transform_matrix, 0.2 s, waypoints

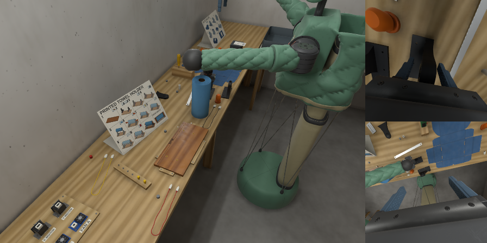R 629 -130 620, 0 0 -100, 0 -100 0, 110. L 647 13 68, 1 0 -100, 99 12 1, 60. Base. Camera 151 1489 1098, 32 -67 -67, -90 -43 -1
right matrix: 1.000 0.000 -0.002 0.629 0.000 -1.000 -0.001 -0.130 -0.002 0.001 -1.000 0.620; gripper: 0.110
left matrix: -0.123 0.992 0.006 0.647 0.992 0.123 0.000 0.013 -0.001 0.006 -1.000 0.068; gripper: 0.060
base: 0.000 0.000 0.000

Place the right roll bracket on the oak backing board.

right matrix: 1.000 0.000 -0.001 0.629 0.000 -1.000 -0.002 -0.131 -0.001 0.002 -1.000 0.620
left matrix: -0.123 0.992 0.006 0.647 0.992 0.123 0.000 0.013 -0.001 0.006 -1.000 0.067; gripper: 0.020
